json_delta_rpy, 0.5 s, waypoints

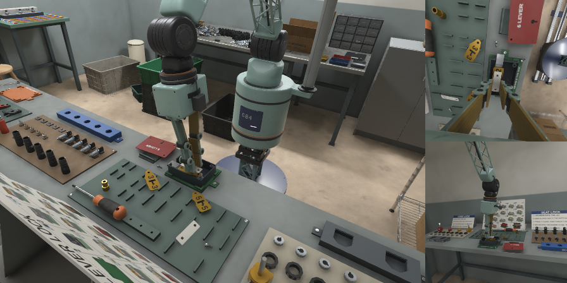R 761 84 917, 0 17 -98, -100 0 0, 21. Base. Camera 1243 420 1386, -72 -41 -56, -52 85 5

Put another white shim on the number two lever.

{"arm": {"position": {"x": -0.4, "y": 0.6, "z": -12.2}, "rotation": {"roll": -0.3, "pitch": -0.3, "yaw": 0.0}, "grip": 0.09}, "base": {"forward": 0.0, "left": 0.1, "turn_left": 0.0}}
